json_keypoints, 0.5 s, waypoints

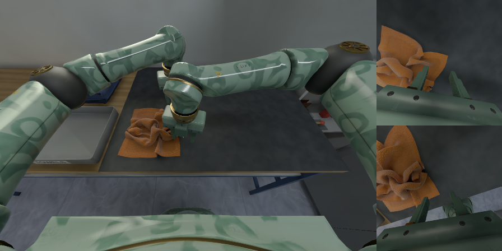R 373 16 99, 1 5 -100, -18 -98 -5, 51. L 555 54 100, 0 3 -100, 20 -98 -3, 51. Base. Head 0 55. Camera 158 0 473, 57 0 -82, 0 -100 0
{"right": {"points": [372.8, 9.5, 219.1, 380.0, 50.3, 101.1, 367.0, -19.1, 97.5]}, "left": {"points": [555.2, 50.3, 219.8, 562.0, 19.1, 98.7, 548.1, 89.0, 101.0]}, "base": [0.0, 0.0, 0.000], "head": [-0.001, 0.959]}

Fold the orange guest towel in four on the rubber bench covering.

{"right": {"points": [363.7, 31.8, 209.8, 363.1, 74.0, 92.0, 363.1, 3.3, 88.0]}, "left": {"points": [568.9, 36.9, 209.7, 568.7, 6.2, 88.4, 568.1, 76.9, 91.1]}, "base": [-0.1, 0.2, 0.000]}
